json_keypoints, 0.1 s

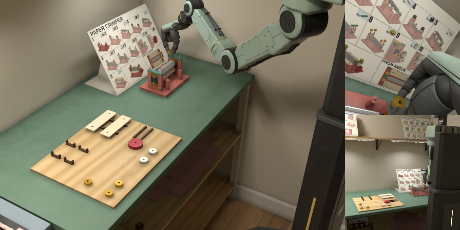R 779 -261 135, -1 0 -100, 98 -19 -1, 9, tips 20 37 148, 21 76 150, 8 54 76, -13 51 68. Base. Camera -440 1326 1099, 50 -67 -55, -79 -62 3
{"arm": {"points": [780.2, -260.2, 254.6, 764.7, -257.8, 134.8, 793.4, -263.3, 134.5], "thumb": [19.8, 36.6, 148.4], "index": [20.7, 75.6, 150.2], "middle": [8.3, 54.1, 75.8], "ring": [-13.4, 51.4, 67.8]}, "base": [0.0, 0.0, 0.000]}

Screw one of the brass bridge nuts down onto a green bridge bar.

{"arm": {"points": [780.2, -260.3, 251.5, 769.3, -258.7, 131.6, 789.0, -262.6, 131.4], "thumb": [20.6, 45.9, 146.2], "index": [22.0, 67.1, 147.6], "middle": [8.2, 53.3, 76.4], "ring": [-13.4, 51.0, 68.0]}}
